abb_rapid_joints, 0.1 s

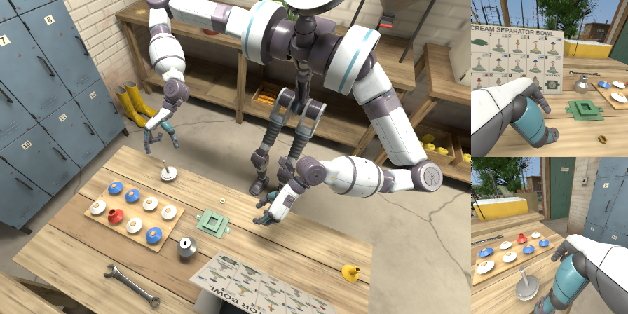R joints -31 104 29 132 23 -50 135, 619 -337 113, 33 41 -85, 79 -62 0, 68, tips 22 -2 153, 21 118 155, 8 54 93. L joints 43 56 -35 132 25 -65 92, 620 166 82, 22 -53 -82, -93 -37 0, 23, tips 21 -28 153, 22 -88 155, 9 -55 93. Torso joints 473. Base. Camera 975 289 899, -51 -34 -79, -57 82 2
T_ROB_R: MoveAbsJ [-31.3,103.5,28.7,132.2,22.6,-50.1,134.7], vmax, fine, tool0;
T_ROB_R: g_MoveTo 68.0;
T_ROB_R: Set_thumb [21.5,-2.1,153.2];
T_ROB_R: Set_index [21.3,118.4,154.8];
T_ROB_R: Set_middle [8.2,54.3,92.9];
T_ROB_L: MoveAbsJ [42.5,55.5,-35.4,132.2,25.2,-64.7,92.4], vmax, fine, tool0;
T_ROB_L: g_MoveTo 22.9;
T_ROB_L: Set_thumb [21.2,-27.8,153.2];
T_ROB_L: Set_index [22.1,-87.7,155.0];
T_ROB_L: Set_middle [8.9,-54.5,92.8];
Set_torso [472.6];
Set_base [0.0,0.0,0.0];

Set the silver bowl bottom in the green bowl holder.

T_ROB_R: MoveAbsJ [-35.4,107.4,30.2,130.9,19.8,-50.2,139.8], vmax, fine, tool0;
T_ROB_R: g_MoveTo 68.4;
T_ROB_R: Set_thumb [21.2,-2.2,153.0];
T_ROB_R: Set_index [21.1,118.7,154.6];
T_ROB_R: Set_middle [8.2,54.3,92.3];
T_ROB_L: MoveAbsJ [42.5,55.5,-35.4,132.1,25.3,-64.7,92.4], vmax, fine, tool0;
T_ROB_L: Set_thumb [21.5,-28.4,153.2];
T_ROB_L: Set_index [21.7,-88.0,154.9];
T_ROB_L: Set_middle [8.3,-54.5,92.9];
Set_base [0.0,0.1,0.0];
